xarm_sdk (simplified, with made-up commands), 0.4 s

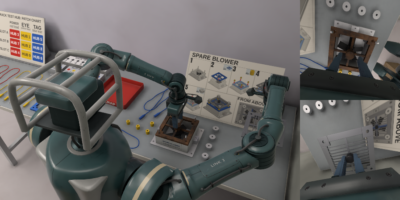R 608 -335 144, 1 1 -100, 97 22 1, 22. L 463 -18 107, 1 0 -100, -98 -22 0, 48. Base. Camera -224 -486 968, 56 50 -66, 62 -78 -7
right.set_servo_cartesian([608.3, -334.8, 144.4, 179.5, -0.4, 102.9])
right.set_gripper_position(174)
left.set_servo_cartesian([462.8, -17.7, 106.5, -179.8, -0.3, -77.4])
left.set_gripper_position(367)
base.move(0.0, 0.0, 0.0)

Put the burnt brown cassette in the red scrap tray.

right.set_servo_cartesian([608.0, -334.8, 145.0, 179.5, -0.4, 102.9])
right.set_gripper_position(105)
left.set_servo_cartesian([462.6, -17.3, 81.0, -179.8, -0.2, -77.1])
base.move(-0.1, -0.1, 0.0)
